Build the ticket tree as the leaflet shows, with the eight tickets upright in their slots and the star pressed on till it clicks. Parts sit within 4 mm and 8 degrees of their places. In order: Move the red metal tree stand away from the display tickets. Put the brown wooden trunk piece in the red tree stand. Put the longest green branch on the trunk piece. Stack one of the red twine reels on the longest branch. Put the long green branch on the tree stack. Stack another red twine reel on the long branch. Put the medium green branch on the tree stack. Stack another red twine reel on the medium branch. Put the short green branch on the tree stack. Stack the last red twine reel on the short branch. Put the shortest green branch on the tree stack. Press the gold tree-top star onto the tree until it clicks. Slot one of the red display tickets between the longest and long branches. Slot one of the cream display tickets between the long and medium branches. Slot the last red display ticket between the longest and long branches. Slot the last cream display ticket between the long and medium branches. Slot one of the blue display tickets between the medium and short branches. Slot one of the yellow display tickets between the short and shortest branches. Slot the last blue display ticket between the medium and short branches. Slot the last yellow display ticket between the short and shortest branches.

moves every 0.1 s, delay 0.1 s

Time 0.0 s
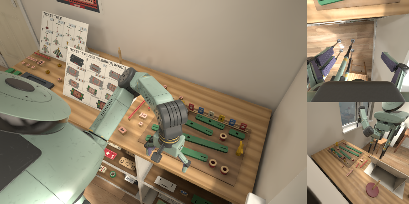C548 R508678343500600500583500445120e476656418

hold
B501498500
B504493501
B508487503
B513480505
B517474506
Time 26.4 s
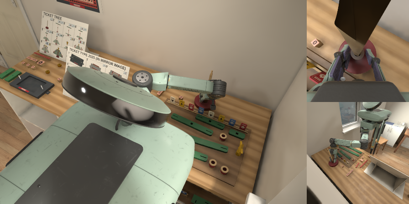C548 R573737475499582557600499504050e484681444

hold
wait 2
R500488492
R500477483500499500500
R497475475498496500500
R494479471496492499500
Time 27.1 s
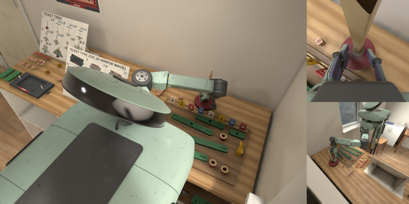C548 R573730468498583556600499506050e484676443

R492487469493487498500
R490493469492484498500e504485496
R489498470492484498500e503485496
R489498469491483497500
R490499469491483497500e500496499
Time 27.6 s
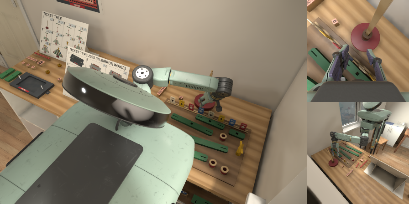C548 R568726453489589544595497530050e486671442

R490501470491483497500e498487496
R490501469492483496500e496489496
R491501469492483495500
R492503469492483495500
R493503469493483495500
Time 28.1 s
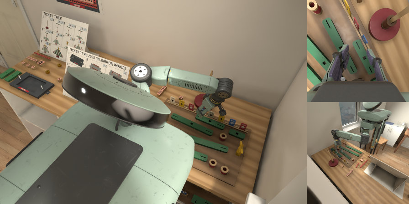C548 R562726435486596525579496561050e483668441

R494504469493484495500
R494504468493484494500
R494505469493484493500
R495505468493483493500
R495505470494483494500
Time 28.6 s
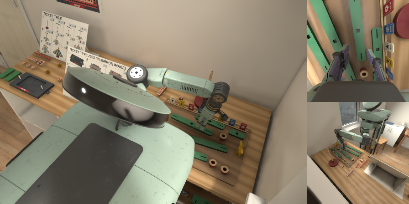C548 R559728418492599510557496582050e478671441

R495504470494484494500
R496503474494486494500
R497503479495489496500
R498502488497494498500
R499501496
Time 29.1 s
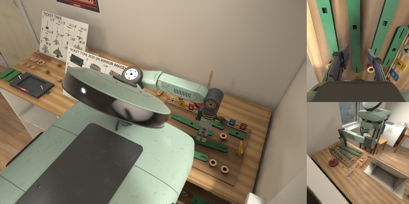C548 R557730406499600501537500593050e475672441

hold
hold
hold
hold
hold
R501511500
